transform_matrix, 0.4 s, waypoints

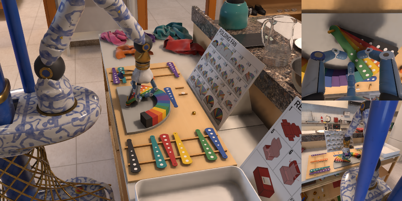R 410 39 840, -4 6 -100, 51 86 3, 25, tips 0 -21 132, 20 11 133, -17 8 132. Base. Camera 216 -1170 1573, 16 84 -52, 98 -20 -2
matrix: -0.858 0.511 -0.043 0.410 0.509 0.859 0.055 0.039 0.065 0.025 -0.998 0.840; gripper: 0.025; thumb: 0.000 -0.021 0.132; index: 0.020 0.011 0.133; middle: -0.017 0.008 0.132
base: 0.000 0.000 0.000

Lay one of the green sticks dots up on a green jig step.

matrix: -0.858 0.511 -0.043 0.410 0.509 0.859 0.055 0.038 0.065 0.026 -0.998 0.840; gripper: 0.041; thumb: 0.000 -0.027 0.133; index: 0.025 0.014 0.133; middle: -0.025 0.014 0.133
